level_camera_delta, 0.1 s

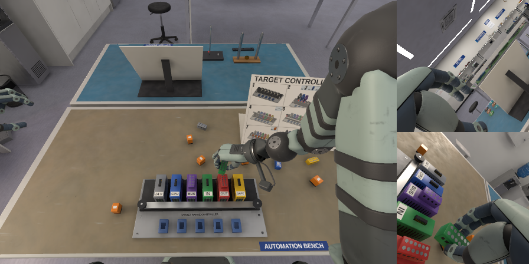R 80 514 255, -12 99 5, -93 -13 35, 15, tips 12 25 105, 20 52 105, 6 53 105, -8 36 46. L -418 312 293, 22 76 61, -27 65 -71, 41, tips 12 -12 104, 20 -66 105, 5 -66 105, -8 -34 55. Base. Head 0 53. Camera 1494, 0 80 61, 100 0 0

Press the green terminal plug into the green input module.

R470506485500482502485t502517495i499491497m499493497r500500500 L500500500500500500501t500500500i500500500r500500500 B500500500
